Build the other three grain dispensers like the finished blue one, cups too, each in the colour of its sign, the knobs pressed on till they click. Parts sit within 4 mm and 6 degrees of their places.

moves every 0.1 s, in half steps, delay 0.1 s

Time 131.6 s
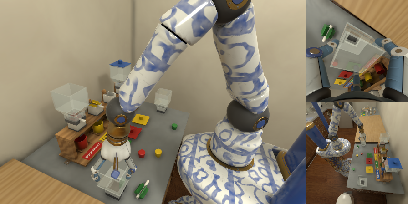C530 R474617335487599504407486534095t500446647i550527646m451526646e532491338

R495444519
R489430539
R486422557
R483420569
R483424576
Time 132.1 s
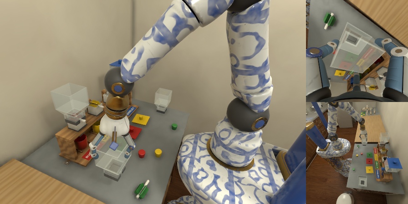C530 R472600345486599504407486534095t500446647i550527646m451526646e541485344

R484430581
R485434585
R483438586
R483444589i454478487m545478487
R478448593
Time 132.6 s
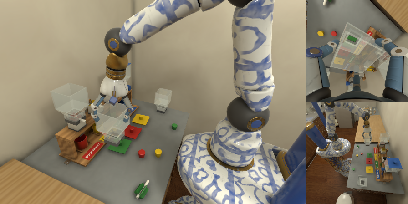C530 R467581368486599504407486534095t500446647i550527646m451526646e547482351

R475452592500502500500
R467458591
R460464592
R451470591
R442476585
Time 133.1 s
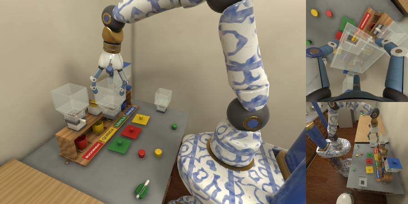C530 R458569394487599503407487535095t500446647i550527646m451526646e540486358

R430484577i454478487m546479486
R421492568
R422498553
R430502537
R447502520
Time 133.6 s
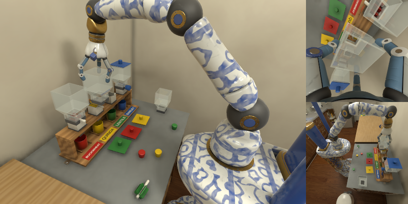C530 R439567413488599503407487535095t500446647i550527646m451527646e520502371

R467500510
R485498504
Rt500529495i453479487
R500498500
hold
hold
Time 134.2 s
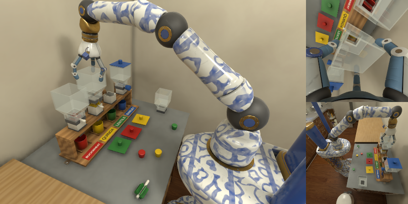C530 R433567415487599504407486535095t500446647i550527646m451527646e513511375

R500502500
R502508499503500500500
R502510499
R500508500
R500508500
R500510500
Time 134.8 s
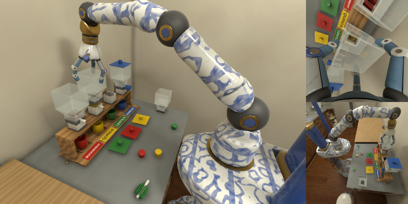C530 R433569415486599505407485534095t500446647i550527646m451527646e514510374

R502508499
R502510499
R500510500
R500510500
R500510500i452480486m547479486
